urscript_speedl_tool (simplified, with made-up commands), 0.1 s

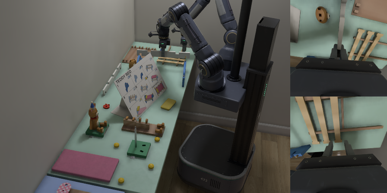R 283 1119 2209, 0 100 0, 25 0 97, 37. L 122 1069 2052, 1 100 0, 14 0 99, 8. Base. Camera 1191, 0 57 82, 100 0 0

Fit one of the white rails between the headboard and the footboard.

right: speedl(in_tool([0.000, 0.000, 0.000, 0.00, 0.00, 0.00]), a=5)
right: rq_move(169)
left: speedl(in_tool([-0.001, -0.004, 0.133, 0.00, 0.00, 0.00]), a=5)
left: rq_move(254)
set_base([0.000, 0.000, 0.00])
